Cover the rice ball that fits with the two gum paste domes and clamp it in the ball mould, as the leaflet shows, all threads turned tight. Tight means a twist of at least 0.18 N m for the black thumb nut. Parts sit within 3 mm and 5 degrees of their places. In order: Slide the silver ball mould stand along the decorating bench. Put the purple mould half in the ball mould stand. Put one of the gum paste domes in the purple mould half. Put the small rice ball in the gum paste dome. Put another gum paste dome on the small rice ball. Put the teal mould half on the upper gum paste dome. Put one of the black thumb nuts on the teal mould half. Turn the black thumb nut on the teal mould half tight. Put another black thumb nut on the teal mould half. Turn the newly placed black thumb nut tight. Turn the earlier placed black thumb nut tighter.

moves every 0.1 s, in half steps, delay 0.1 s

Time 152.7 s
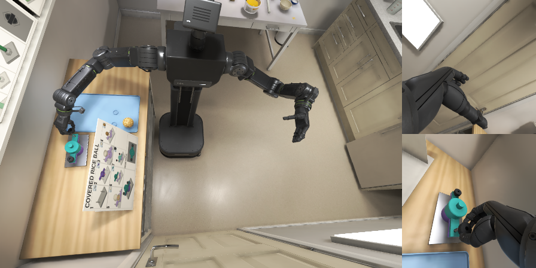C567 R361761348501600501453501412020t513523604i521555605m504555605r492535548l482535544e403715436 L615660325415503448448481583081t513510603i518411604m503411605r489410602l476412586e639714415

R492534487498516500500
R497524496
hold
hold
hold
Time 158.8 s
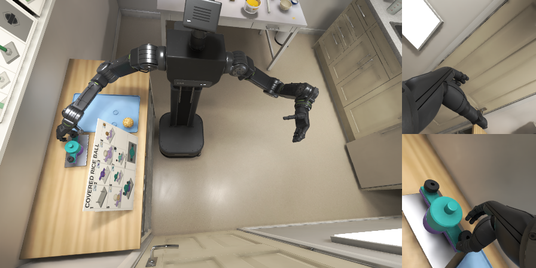C567 R357770341500600500412500453048t513505605i519565605m506566605r492534555l482533549e406725422 L616660325415503448448481583081t513510603i518411604m503411605r489410602l476412586e639714415

R449500497t500511500l500500501
R456500520500500500500t497513499
R473500542t494510499
R498500549t495505499
R526500543t496501500
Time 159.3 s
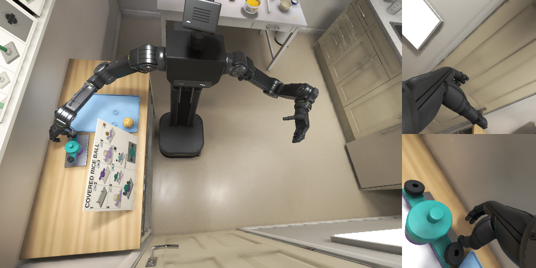C567 R350771344500600500411500454035t512518604i519565605m506566605r492534555l482533550e405724422 L615660325415503448449481583081t513510603i518411604m503411605r489410602l476412586e639714415

R542500527t499497500
R549500504t501494501
R540500482t503493501
R525500464t506492501
R502500455t509495501
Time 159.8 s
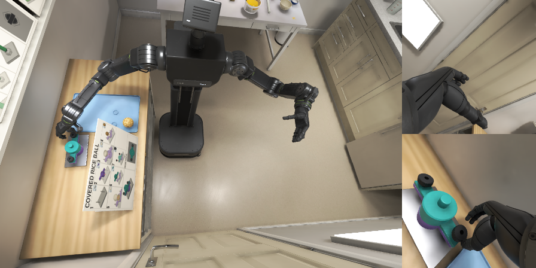C567 R357771345500600500412500453042t506511604i519565605m506566605r492534555l482533550e408726426 L615660326415503448449481584081t513510603i518411604m503411605r489410602l476412586e639714415

R478498457t510499501
R458498471t509505501e479482462
R449500493t505510500
R456500518t501512500
R473500540t498511499
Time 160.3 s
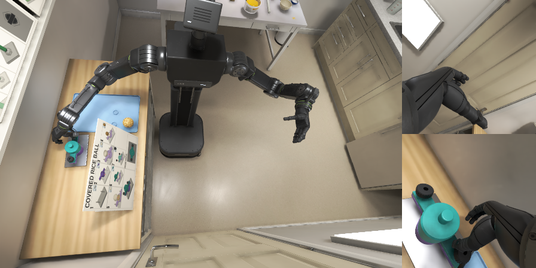C567 R351771340500600500411500454043t521511605i519565605m506566605r492534555l482533550e405724419 L616660325415503448448480583081t513510603i518411604m503411605r489410602l476412586e639714415

R498500549t496507500
R524500545t492502500
R542502529t492496501
R549502507t491489501
R544502484t495484502
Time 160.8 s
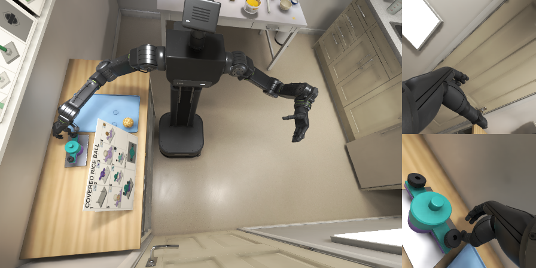C567 R354771347500600500411500454027t510526602i519565605m506566605r492534555l482533550e407725426 L615660325415503448449481584081t513510603i518411604m503411605r489410602l476412586e639714415

R527502464t500483502
R504500455t506486501
R478498457t510493501
R460498471t512501501
R449500493t510508501
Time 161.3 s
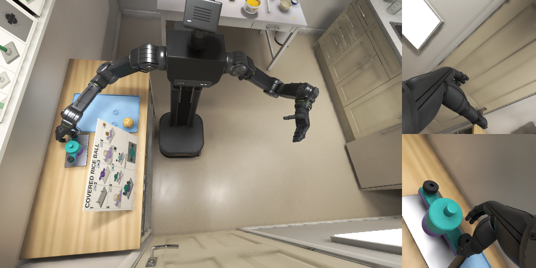C567 R356771341500600500412500453054t510500604i519565605m506566605r492534555l482533550e407726422 L616660325415503448448480583081t513510603i518411604m503411605r489410602l476412586e639714415

R454502516t504512500
R471502538t498514500
R496500549t493513500
R522502547t490508500e513504549
R545502536t489500500e516508544
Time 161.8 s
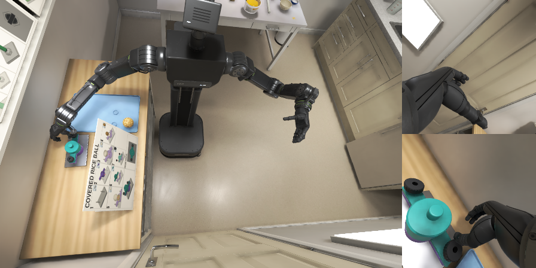C567 R351771345500600500411500454030t520524603i519565605m506566605r492534555l482533550e406724423 L615660325415503448448481583081t513510603i518411604m503411605r489410602l476412586e639714415

R563502516t490493501e519512534
R563502502t493486502e517514520
R546502496t498483503
Rt503487502
Rt504495501
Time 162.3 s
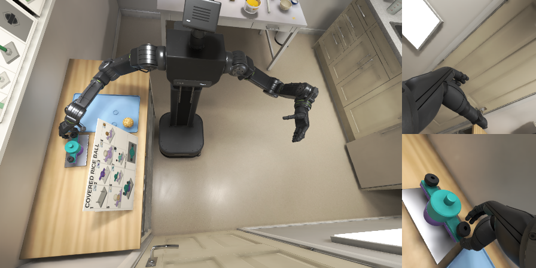C567 R360771347500600500411500454040t508513604i519565605m506566605r492534555l482533550e408726428 L615660325415503448448481583081t513510603i518411604m503411605r489410602l476412586e639714415

Rt504500500
Rt503503500
hold
hold
R493498495
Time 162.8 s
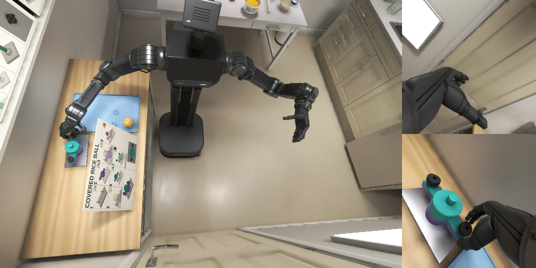C567 R360771347500600500411500454040t512513605i519565605m506566605r492534555l482533550e409726428 L615660325415503448448481583081t513510603i518411604m503411605r489410602l476412586e639714415

R485500490
R483500476
R483500464
R475500461
R461498467
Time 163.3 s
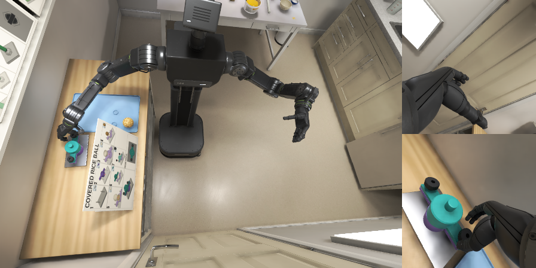C567 R358771343500600500412500453046t511507605i519565605m506566605r492534555l482533550e407726425 L615660325415503448449481583081t513510603i518411604m503411605r489410602l476412586e639714415

R452500486t501509499
R451500509t499512499
R466502531t496511499
R486500548t494507499
R514500547t495502500
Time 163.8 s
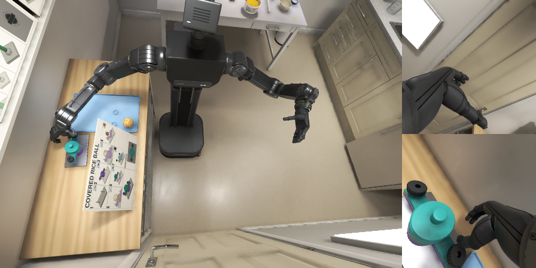C567 R350772342500600500411500454035t514518604i519565605m506566605r492534555l482533550e405724421 L615660325415503448448481583081t513510603i518411604m503411605r489410602l476412586e639714415

R537498537t497499500
R555498519t499497501
R563500504500496500500t501494501e516510528
R550500497500472500500t503493501e502492530
R532500496500444500500t505493501
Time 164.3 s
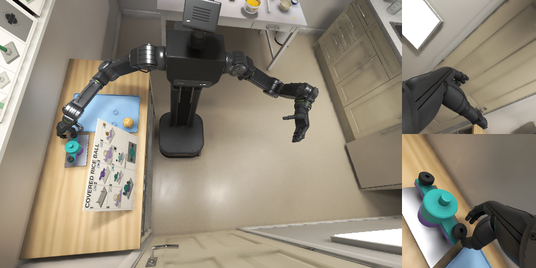C567 R359772347500600500413500450038t510516604i519565605m506566605r492534555l482533550e408726429 L615660325415503448449481583081t513510603i518411604m503411605r489410602l476412586e639714415

R512500498500420500500
R500498502500416500500t501499500
R496496503498436500500
hold
hold
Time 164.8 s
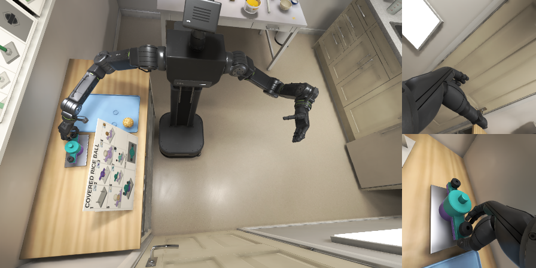C567 R360772347500600500445500416040t512513604i519565605m506566605r492534555l482533550e404717433 L615660325415503448448481583081t513510603i518411604m503411605r489410602l476412586e639714415

R500498500
hold
hold
Rt500505500i500495500m500495500
hold
Rm500495500
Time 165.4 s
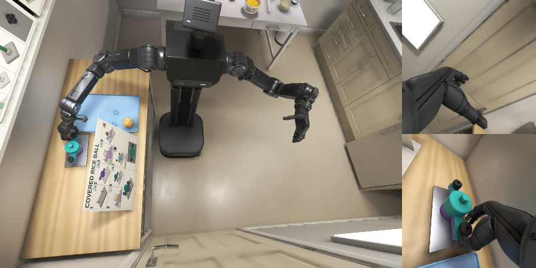C567 R360771346500600500446500416039t512514604i519565605m506565605r492534555l482533550e403717434 L615660325415503448448481583081t513510603i518411604m503411605r489410602l476412586e639714415

Rt500504500i500496500m500495500
Rt500504500i501496500m500495500
Rt500504500m500495500
Rt500504500i500496500m500495500
Rt500502500i500496500m500498500
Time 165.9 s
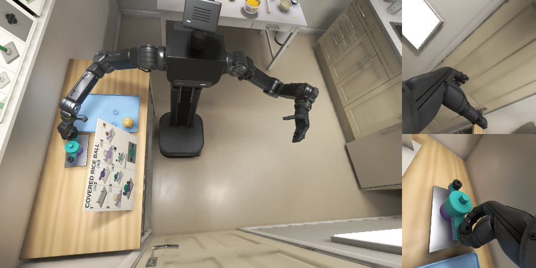C567 R360771346500600500446500416023t512521605i520557605m506556606r492534555l482533550e403717433 L615660325415503448448481583081t513510603i518411604m503411605r489410602l476412586e639714415

Rt501505499i499498500m500498499
Rt502518495i499493498m499492497r500500498l501500498
Rt503529489i498487496m499487494
Rt503531487i498485495m499485493r500500497
R502500502502524500500t504531487i498484495m499484493l500500498
R502500502502568498500i498484494r500500498
R500500500500608500500m500484493r500500498l500500498
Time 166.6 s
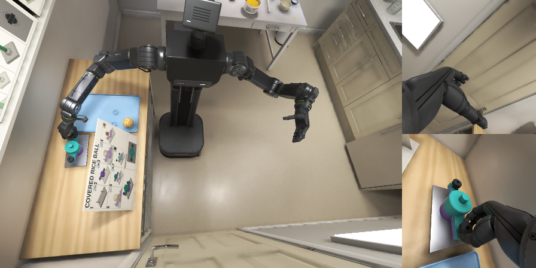C567 R360772347500600501437501422019t512524604i521556605m504555605r492534552l482533547e405719433 L615660325415503448448481583081t513510603i518411604m503411605r489410602l476412586e639714415

R500500500500634500500r500500498l500500498
R500498500498620502500
R500498500498580502500r500500498l500501498
hold
hold
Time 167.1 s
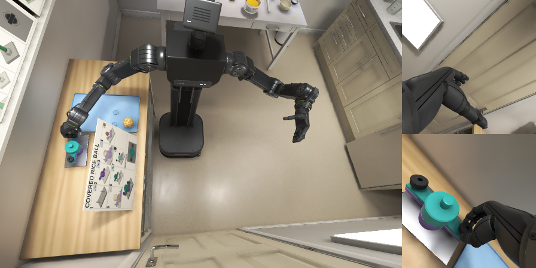C567 R360772346500600500402500480019t511523604i521555605m505554605r492534549l482534544e410730423 L615660325415503448448480583081t513510603i518411604m503411605r489410602l476412586e639714415

Rt505531486i497485495r500501498l500501499
hold
Rt504524491i497489496m500488495
Rt501509498i499496499m500496499r500499501
Rt500499500i501500500m500501500l500499501
Rt500499500i501501500
Rt500499500i500502500m500502500
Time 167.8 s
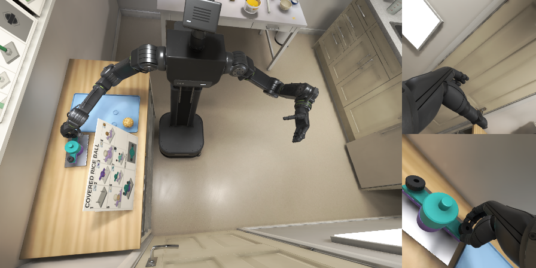C567 R360771346500600500402500481023t511521605i521556605m505556605r492534549l482534544e410730422 L615660325415503448448481583081t513510603i518411604m503411605r489410602l476412586e639714415

Rt500499500i500503500m500502500
Rt501495500i500506500m500506500r500500501l500500501
Rt501490499i500508500m500509500r500500502l500500502
Rt501493500i499506500m500507500r500501504l500500503
Rt501497500r500500504
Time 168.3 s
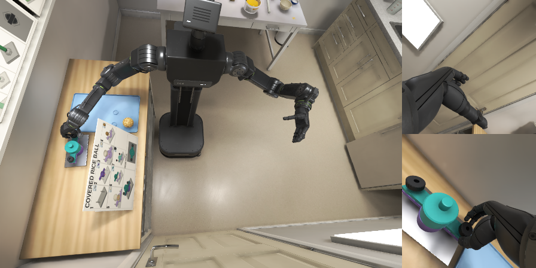C567 R360771346500600500402500481040t512513604i521565605m505564605r492534551l482534546e410730422 L615660325415503448448480583081t513510603i518411604m503411605r489410602l476412586e639714415

Rr500500504l501499503
Rl501499503
R500500502500494500500
R500500502500456500500
R500500502502410500500e476454560
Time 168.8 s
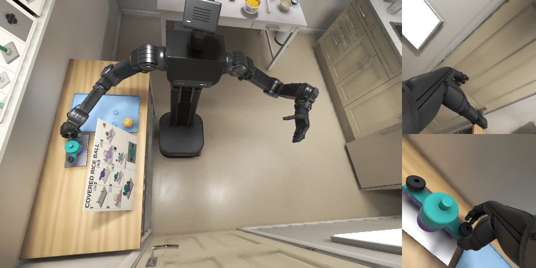C567 R360772346500600500402500480040t513513604i520565605m505565605r492534555l482533550e410730422 L615660325415503448448480583081t513510603i518411604m503411605r489410602l476412586e639714415

R501500504500374500500
R501498504500366500500
R499496504496402501500
R498494500496446501500
hold
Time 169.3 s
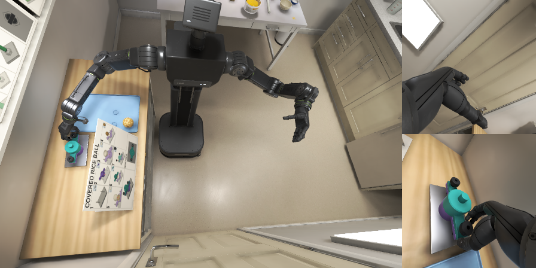C567 R360772347500600501444500417040t513513604i520565605m505565605r492534555l482533550e403717433 L615660325415503448449481584081t513510603i518411604m503411605r489410602l476412586e639714415

R500496500
hold
hold
Rt500505500i500495500m500495500
R500500502
Rt500505500m500495500
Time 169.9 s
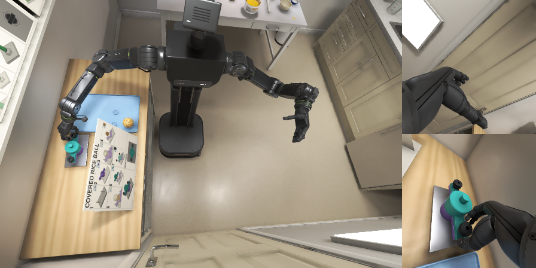C567 R360771346500600500446500416036t513515605i520563605m505563605r492534555l482533550e403716433 L615660325415503448448481583081t513510603i518411604m503411605r489410602l476412586e639714415

Rt500504500i500496500m500495500
Rt500504500i500496500m500495500
Rt500504500i500496500m500495500
Rt500504500i500496500m500495500
Rt499500500i500495500m501500500
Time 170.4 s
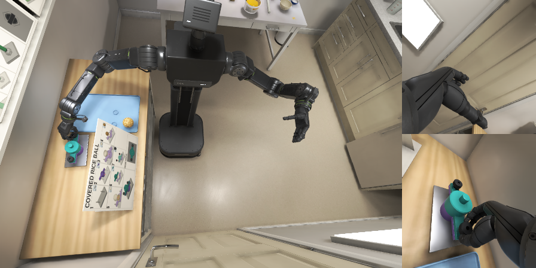C567 R360772346500600500446500416024t513520605i521556606m505557606r492534555l482533550e403716433 L615660325415503448448481583081t513510603i518411604m503411605r489410602l476412586e639714415

Rt500507498i499497499m500496498
Rt502519494i498492498m500491496r499501498l500500498
Rt503528489i498488496m499486494r500500497
Rt502522493i499490497m500489496
R500498502500524500500t501522493i499489497m500488496r500500498l501500498
R500500502500568500500r500500498
R502500502500608500500r500500498l501500498
R500498500500634500500t503524491i497487496m499486494r500500498l500500498
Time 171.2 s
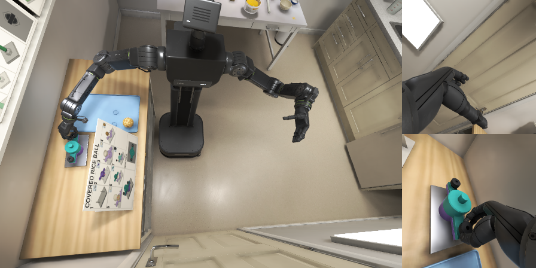C567 R360772347501600501431501428020t512523604i521556605m505556605r492534551l483533547e406722432 L615660325415503448448481583081t513510603i518411604m503411605r489410602l476412586e639714415

R500498500500620502500t504527489i497486495m499485493r500500498
R500498500500580502500t505530487i497484494m499483492r500500498l500500498
Rr500501498l500501498
Ri498485495m500484493
Rt505527489i498487496m500486494
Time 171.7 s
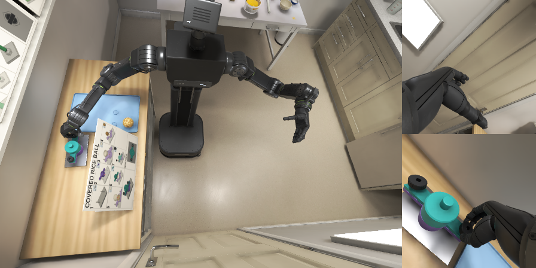C567 R360772346500600500402500481020t512523604i520555605m505555605r492534548l482534544e410730422 L615660325415503448448480583081t513510603i518411604m503411605r489410602l476412586e639714415

Rt504522492i498490497m500489495r499501499l500501499
Rt503517495i498493498m499491497
Rt501506499i499497499m500497499r500501500
Rt500499500i501500500m501500500r501499501l500499501
Ri500501500m501501500
Rt500499500i500502500m500501500
